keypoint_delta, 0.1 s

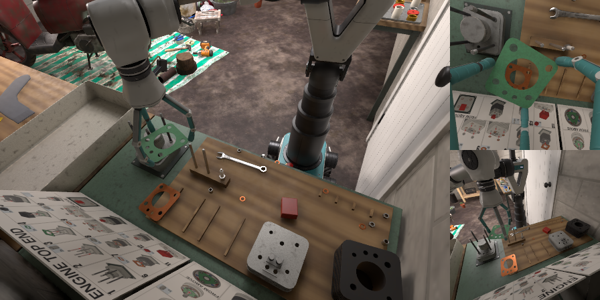R -186 463 403, 0 100 -1, 64 -1 -77, 115, tips 0 -63 199, 56 31 200, -56 32 200. Base. Camera 662, -6 78 62, 100 7 0

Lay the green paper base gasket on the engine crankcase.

R462480554494500476506502529i497500500m504499500 B500500500
